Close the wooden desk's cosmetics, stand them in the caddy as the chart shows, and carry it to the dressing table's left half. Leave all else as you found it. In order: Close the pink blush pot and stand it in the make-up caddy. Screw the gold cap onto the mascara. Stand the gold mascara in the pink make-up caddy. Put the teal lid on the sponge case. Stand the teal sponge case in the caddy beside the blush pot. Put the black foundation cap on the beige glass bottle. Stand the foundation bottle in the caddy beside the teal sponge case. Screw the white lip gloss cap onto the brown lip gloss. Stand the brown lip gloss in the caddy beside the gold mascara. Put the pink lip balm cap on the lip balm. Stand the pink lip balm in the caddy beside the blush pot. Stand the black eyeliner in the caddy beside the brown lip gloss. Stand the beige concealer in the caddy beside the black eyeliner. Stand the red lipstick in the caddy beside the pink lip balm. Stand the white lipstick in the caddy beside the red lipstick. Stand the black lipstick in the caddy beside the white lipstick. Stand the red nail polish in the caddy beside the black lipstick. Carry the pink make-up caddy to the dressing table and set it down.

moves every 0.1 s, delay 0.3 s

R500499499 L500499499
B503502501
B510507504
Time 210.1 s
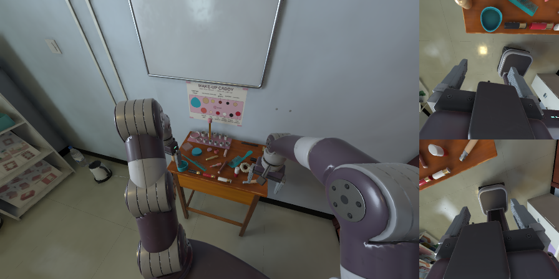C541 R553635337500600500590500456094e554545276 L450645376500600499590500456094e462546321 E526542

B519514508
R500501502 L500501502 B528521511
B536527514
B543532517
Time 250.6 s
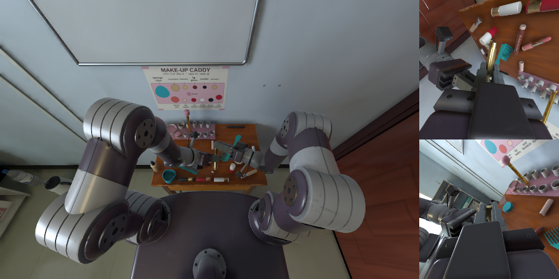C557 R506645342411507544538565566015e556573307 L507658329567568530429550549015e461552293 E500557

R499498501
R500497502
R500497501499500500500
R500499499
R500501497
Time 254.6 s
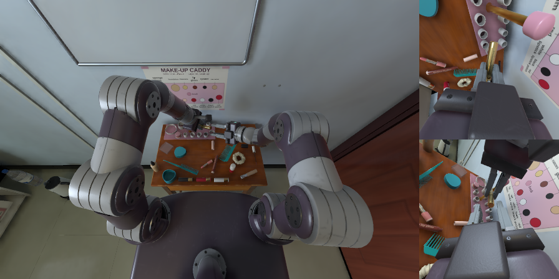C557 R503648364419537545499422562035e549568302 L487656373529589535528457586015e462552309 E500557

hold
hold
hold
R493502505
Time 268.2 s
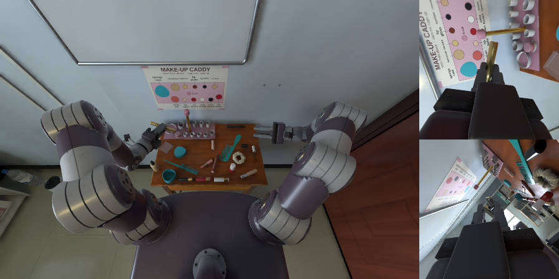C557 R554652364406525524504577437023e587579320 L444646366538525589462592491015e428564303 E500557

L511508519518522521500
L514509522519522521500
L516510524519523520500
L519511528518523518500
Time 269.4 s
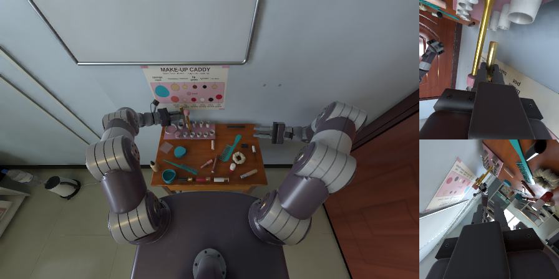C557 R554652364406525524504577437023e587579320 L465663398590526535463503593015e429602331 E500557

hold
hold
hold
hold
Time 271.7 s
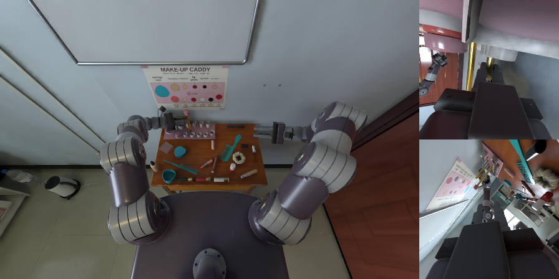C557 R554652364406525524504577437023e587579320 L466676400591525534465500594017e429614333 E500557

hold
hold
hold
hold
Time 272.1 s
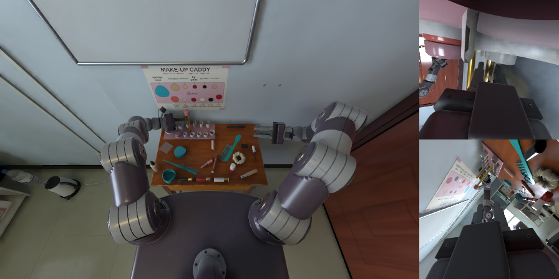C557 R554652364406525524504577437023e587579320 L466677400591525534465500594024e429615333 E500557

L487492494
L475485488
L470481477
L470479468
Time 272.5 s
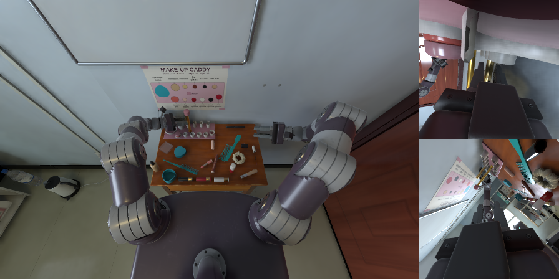C557 R554652364406525524504577437023e587579320 L466677400591525534465500594024e428614332 E500557

L470479463
L470479461
L469479461
L471480464499500500504
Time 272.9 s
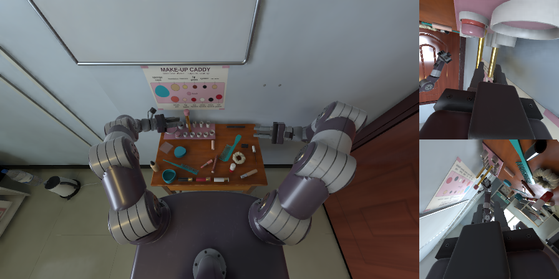C557 R554652364406525524504577437023e587579320 L453669389590525535464500593024e420602326 E500557

L477484479498496501500
L485489498496490501508
L495495521494483501500
L501499536492478502508
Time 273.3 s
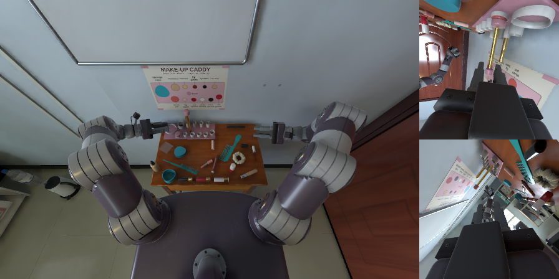C557 R554652364406525524504577437023e588579320 L441660375590525537462500593028e414592317 E500557

L502501537489475501500
L499502531488474500507
L497503523487473500500
L496503516486473499508
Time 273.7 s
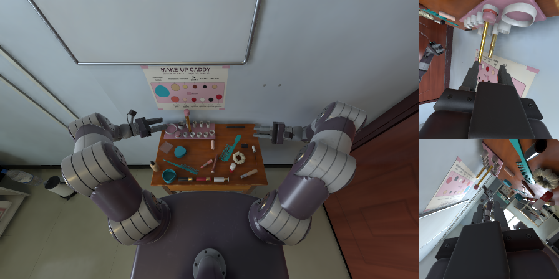C557 R554652364406525524504577437023e587579320 L439659385576532556439508579044e419585316 E500557

L496505508485473498500
L495507502485473497508
L496509494484474497500
L497509488482474496508
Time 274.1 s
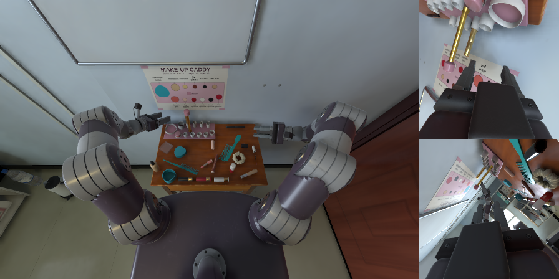C557 R554652364406525524504577437023e587579320 L437661394551545574414522546059e427578315 E500557

L499509483481475496500
L501510478481476495507
L503510474481476495500
L506510472481476495507
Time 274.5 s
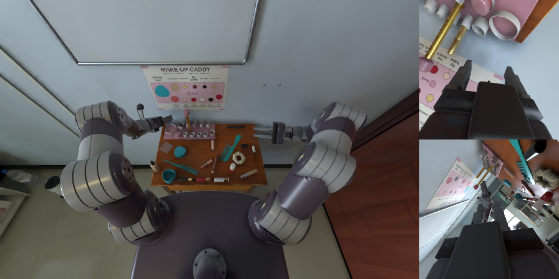C557 R554652364406525524504577437023e587579320 L436665392524562575406534502075e436570312 E500557

L509511469480477495500
L512512467479477495500
L515514467479478495500
L518515467479479494500
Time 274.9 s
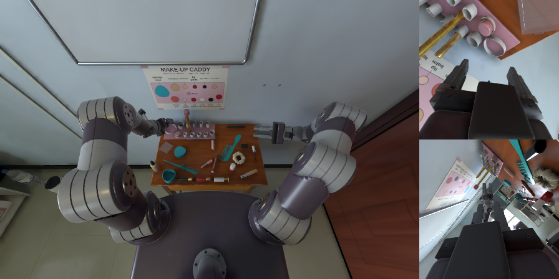C557 R554652364406525524504577437023e587579320 L438670380505580559416535459089e444564309 E500557

L521517469479480494500
L523519470479480495500
L526521470479480495500
L528520472480482494500
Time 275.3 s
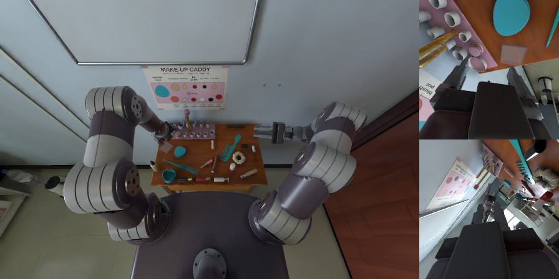C557 R554652364406525524504577437023e587579320 L445676366497595532438523425089e450558319 E500557

L520512482487489495500
L508504493
hold
L499500500500500500500
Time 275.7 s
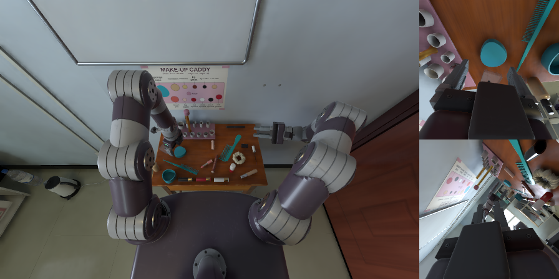C557 R554652364406525524504577437023e587579320 L456684354499600502463501407089e455561328 E500557

hold
hold
L499499500
hold
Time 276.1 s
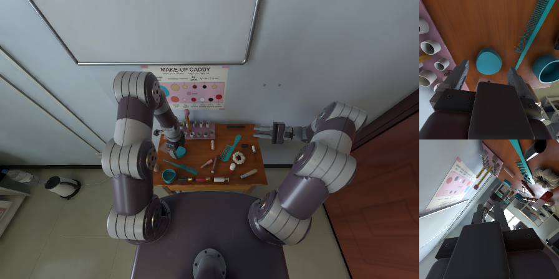C557 R554652364406525524504577437023e587579320 L457684354500600500464500407089e456562328 E500557

hold
L499506500500501500500
L499512500500503500500
L499513500
L499511499
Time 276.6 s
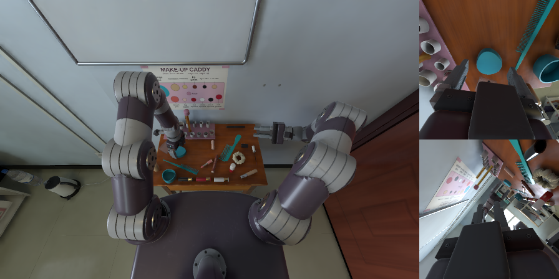C557 R554652364406525524504577437023e587579320 L457685354500600500463500407089e455563329 E500557

L499508499
L499506499
L500505499
L500505499
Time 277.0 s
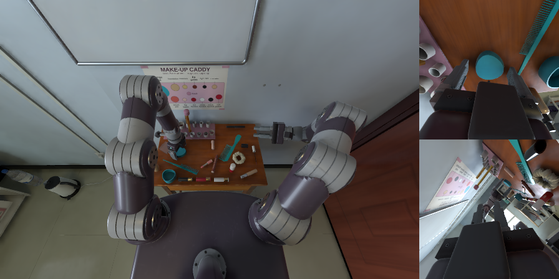C557 R554652364406525524504577437023e587579320 L456691354500600500461500408089e456567331 E500557

hold
hold
L499499499
L499498499501500500475
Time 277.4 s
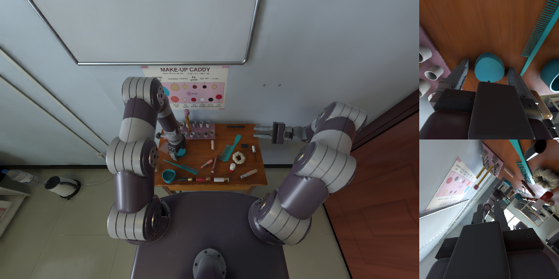C557 R554652364406525524504577437023e587579320 L457692354500600499461499408089e456568332 E500557

hold
hold
hold
hold
L499499499500500500497
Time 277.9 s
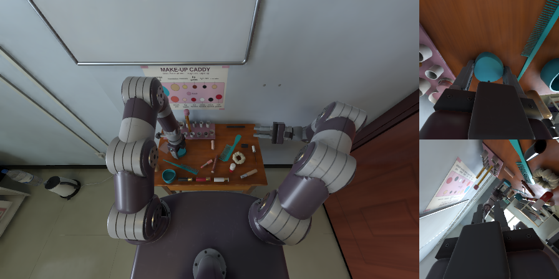C557 R554652364406525524504577437023e587579320 L456692354500600500462500408066e456568332 E500557

L499499499500500500496
L500499500500500500490
L500499500
L499499499500500499504
hold
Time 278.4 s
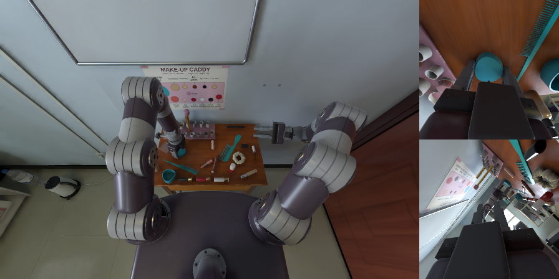C557 R554652364406525524504577437023e587579320 L457692354500600500462500408060e456568332 E500557

hold
hold
L499485498
L498473494500499500500
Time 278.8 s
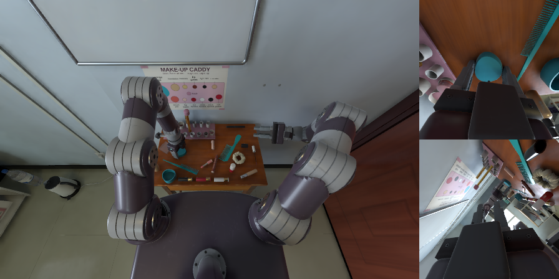C557 R554652364406525524504577437023e587579320 L456692354500600500461500408064e455568332 E500557

L493474477500494501500
L488482459500489501500
L486486451500487501500
L485487448500486500500
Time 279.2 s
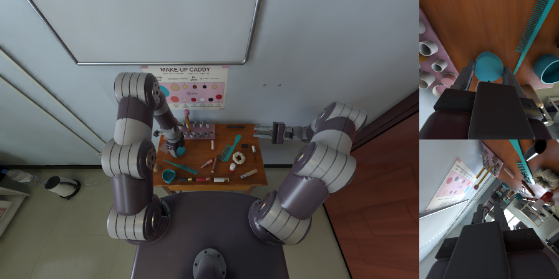C557 R554652364406525524504577437023e587579320 L455684350500600500465500406065e454560326 E500557

L485487447499486500500
L486489450499487499500
L490499464499491499500
L494508480499495500500
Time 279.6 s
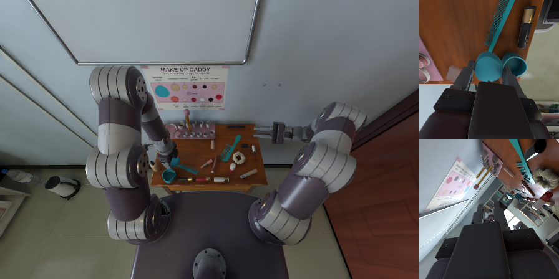C557 R554652364406525524504577437023e587579320 L450678331500600501482501402064e452553319 E500557

L497507491
L498502497500499500500
Le501502483
Le502502483
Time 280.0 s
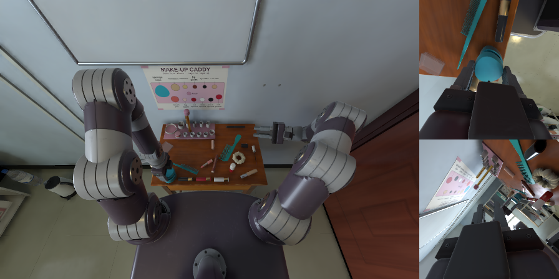C557 R554652364406525524504577437023e587579320 L447679318500600500494500400065e447552314 E500557

Le503502483
Le502502483
Le502502482
Le502502485
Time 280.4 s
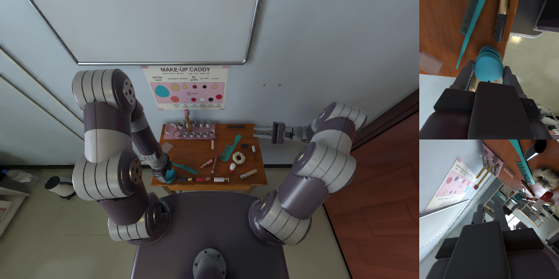C557 R554652364406525524504577437023e587579320 L447679318500600500494500400066e447552314 E500557

Le502502487
Le502502487
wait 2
L499503499500500497500e493504505
L499507499500500493500
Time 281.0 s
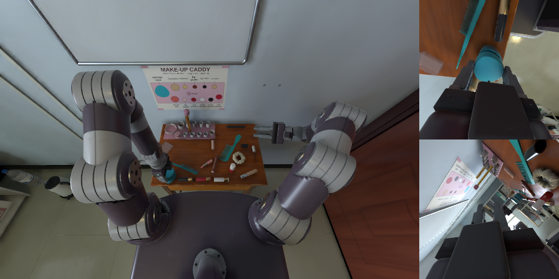C557 R554652364406525524504577437023e587579320 L447679318500600500494500400066e447552313 E500557

L499508498500500492500
L499507498500500495500
L500504499
L501501499
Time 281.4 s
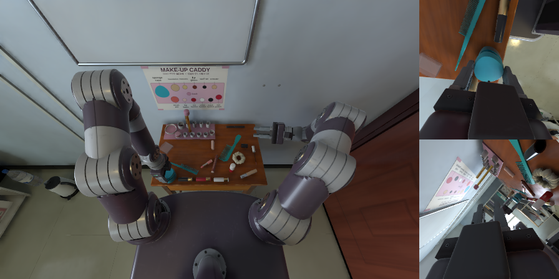C557 R554652364406525524504577437023e587580321 L447681318507600500494500400066e443554317 E500557

L502500499
L502500499
L502500500
L501501500500500502500
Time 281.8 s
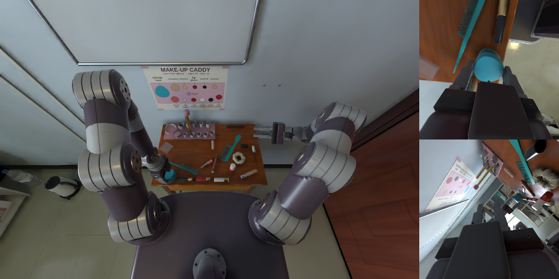C557 R554652364406525524504577437023e587580320 L447683318510600500494501400066e441556320 E500557

L500501499500500503500
L500501498500500504500
L499501499500500505500
L499501499500500504500
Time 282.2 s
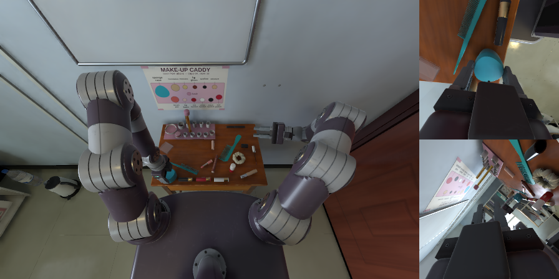C557 R554652364406525524504577437023e587580320 L448684318507600500494500400066e443556320 E500557

L500501499500500503500
Re500500501 Le505502490
hold
L499500499500500500497
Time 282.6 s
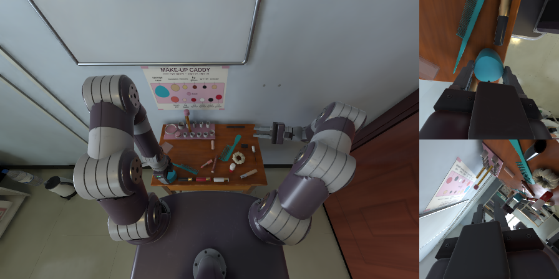C557 R554652364406525524504577437023e587580320 L448684318502600500494500400066e446557317 E500557

hold
hold
hold
L500500499501500500509
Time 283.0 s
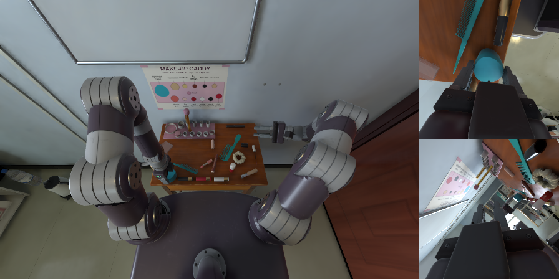C557 R554651364406525524504577437023e587578321 L448683318500600500494500400066e448556314 E500557

hold
hold
hold
L499497499
L500487500
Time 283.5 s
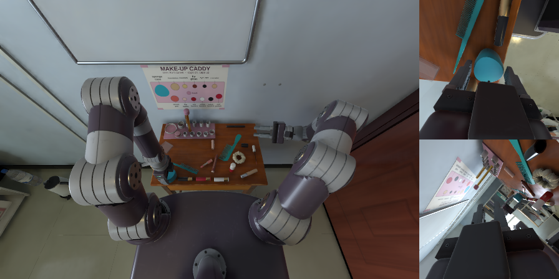C557 R554651364406525524504577437023e587578321 L448683318500600501494501400075e448556314 E500557

L501481500
L500486500
hold
hold
L499500499500500500461
